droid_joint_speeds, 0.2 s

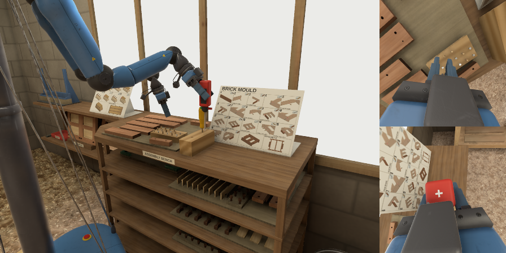R joints -6 16 93 -36 -84 54, 616 -290 270, 41 -54 -73, -79 -61 1, 46. L joints -20 17 74 2 -74 0, 574 32 130, 26 -13 -96, -34 -94 4, 19. Torso joints 845. Base. Camera 32 -1132 455, 48 82 -30, 86 -51 -3

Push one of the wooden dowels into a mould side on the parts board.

[0.53, 0.05, 0.05, 0.57, 0.59, -1.10, 0.61, -0.39, 0.08, -0.45, -0.10, 0.76, 0.00, 0.80, 0.000, 0.000, 0.000, 0.00]
